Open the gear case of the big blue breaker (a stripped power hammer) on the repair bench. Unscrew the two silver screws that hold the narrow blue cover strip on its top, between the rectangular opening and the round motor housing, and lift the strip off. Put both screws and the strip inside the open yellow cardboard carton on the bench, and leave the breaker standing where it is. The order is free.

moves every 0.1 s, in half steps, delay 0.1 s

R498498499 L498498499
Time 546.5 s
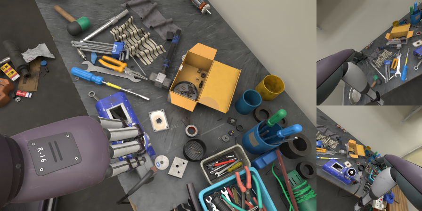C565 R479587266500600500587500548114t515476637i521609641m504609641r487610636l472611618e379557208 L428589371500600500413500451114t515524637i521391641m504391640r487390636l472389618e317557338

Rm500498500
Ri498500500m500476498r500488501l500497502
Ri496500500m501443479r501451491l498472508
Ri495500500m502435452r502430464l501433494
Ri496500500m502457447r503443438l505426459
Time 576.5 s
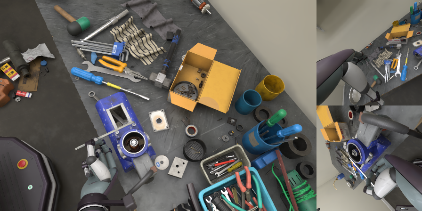C565 R470636289465489593529593521000t518538621i517552622m507538565r490536558l477536552e406573202 L428589372500600500413500451114t515524637i521391641m504391640r487390636l472389618e317557338

R512498484500476500500t499507496i501495498m500499502r501499502l500499501
R510498487500480500500t499503498i501497499m500499504r501498503l500499502
R507498492t498502498i500498499m500499505r500498504l500498504
R501498503500500500500m500499505r500499504l500498504
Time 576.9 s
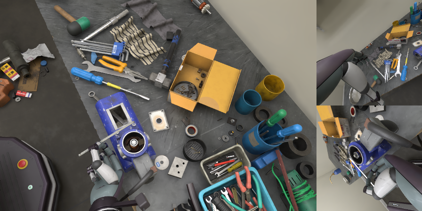C565 R472636287454489588526593525000t518537621i517552623m507537568r491535560l477535554e411577202 L428589371500600500413500451114t515524637i521391641m504391640r487390636l472389618e317557338

R494498510501512498500
R488496516503520499500t499503498m500499503r500499502l500499502
R485496517501524498500t500504498
R487496513500520500500
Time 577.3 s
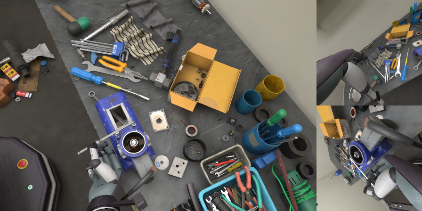C565 R471636288459489591527593524000t517536621i517553622m507535573r491533564l477533558e410576202 L428589371500600500413500451114t515524637i521391641m504391640r487390636l472389618e317557338

R490498508500514500500i501497499
R496498500500502500500
R500498493500492500500
R504498489500486500500t500505498i501495498m500501499l500501499
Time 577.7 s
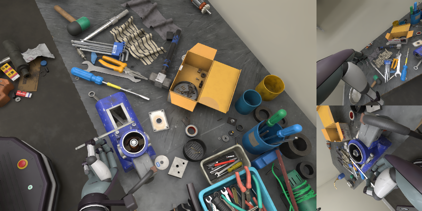C565 R471636289465489593529593522000t517536621i517553623m507535574r491533564l477532558e406573202 L428589371500600500413500451114t515524637i521391641m504391640r487390636l472389618e317557338

R504498489500486500500
R502498492500490500500t500506497i501494497r500501499
hold
R498498499t500507496i501493496m500500498r500501498l500500499
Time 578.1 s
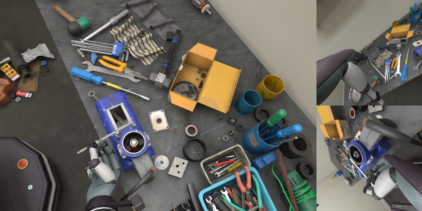C565 R471636288459489591527593524000t518537621i517553623m507536573r491534563l477533557e409575202 L428589371500600500413500451114t515524637i521391641m504391640r487390636l472389618e317557338

hold
Rt499508496i501491496m500500498l500500499
hold
R498498499498500496500t500509495i502490495m500500499r500500499l500501499
R497496498495500492500
R498496496493498489500t500511495i502489494m500501498r500501498l500501498
